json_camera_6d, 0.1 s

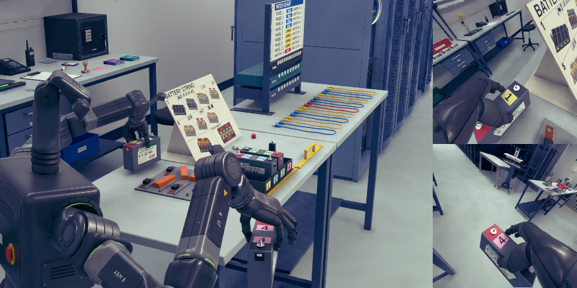R 92 196 1289, -6 81 58, 98 -7 18, 63, tips 12 26 125, 22 93 127, 4 115 124, -13 111 121, -34 69 111. L -262 -7 2216, 26 85 45, 53 26 -80, 63, tips 13 -25 126, 22 -92 128, 4 -115 124, -13 -111 121, -34 -68 112. Base. Camera 792, 0 -95 -31
{"right": {"position": [0.092, 0.196, 1.289], "rotation": [-0.187, -0.581, 0.792, 0.981, -0.065, 0.184], "gripper": 0.063, "thumb": [0.012, 0.026, 0.125], "index": [0.022, 0.093, 0.127], "middle": [0.004, 0.115, 0.124], "ring": [-0.013, 0.111, 0.121], "little": [-0.034, 0.069, 0.111]}, "left": {"position": [-0.262, -0.007, 2.216], "rotation": [0.803, -0.452, 0.388, 0.535, 0.260, -0.804], "gripper": 0.063, "thumb": [0.013, -0.025, 0.126], "index": [0.022, -0.092, 0.128], "middle": [0.004, -0.115, 0.124], "ring": [-0.013, -0.111, 0.121], "little": [-0.034, -0.068, 0.112]}, "base": [0.000, 0.000, 0.000]}

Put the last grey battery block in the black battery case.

{"right": {"position": [0.092, 0.192, 1.284], "rotation": [-0.188, -0.577, 0.795, 0.981, -0.069, 0.182], "gripper": 0.048, "thumb": [0.011, 0.059, 0.113], "index": [0.025, 0.079, 0.128], "middle": [0.004, 0.115, 0.124], "ring": [-0.013, 0.112, 0.121], "little": [-0.030, 0.056, 0.109]}, "left": {"position": [-0.263, -0.035, 2.204], "rotation": [0.805, -0.452, 0.385, 0.533, 0.267, -0.803], "gripper": 0.048, "thumb": [0.011, -0.062, 0.112], "index": [0.024, -0.075, 0.129], "middle": [0.004, -0.115, 0.124], "ring": [-0.013, -0.111, 0.121], "little": [-0.029, -0.056, 0.109]}, "base": [0.000, 0.000, 0.000]}
